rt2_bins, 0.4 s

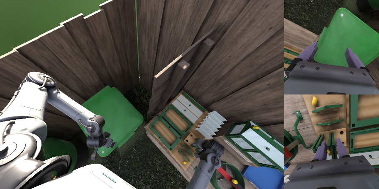R 378 -346 132, 0 0 -100, 31 95 0, 34. L 110 230 235, 0 0 -100, 0 100 0, 94. Base. Camera 211 28 1019, 35 19 -92, 48 -88 0

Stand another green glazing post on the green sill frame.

0 128 128 128 128 128 128 255 128 128 128 128 128 128 0 128 128 128
